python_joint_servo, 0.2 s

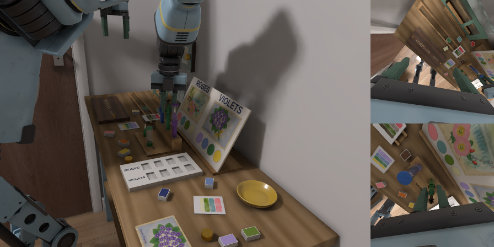R joints -31 127 20 121 93 -47 20, 386 -348 120, 0 0 -100, 54 -84 0, 23. L joints 115 11 -80 81 -86 102 -109, 498 14 321, 0 0 -100, 0 -100 0, 110. Torso joints 464. Base. Camera -281 -859 443, 76 50 -41, 57 -82 4
right.servo_j([-0.549, 2.221, 0.346, 2.109, 1.632, -0.828, 0.345])
right.gripper.move(0.023)
left.servo_j([2.006, 0.195, -1.388, 1.418, -1.501, 1.785, -1.901])
left.gripper.move(0.110)
torso.move(0.464)
base.move(0.000, 0.000, 0.000)

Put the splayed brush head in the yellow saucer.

right.servo_j([-0.542, 2.231, 0.332, 2.110, 1.636, -0.815, 0.817])
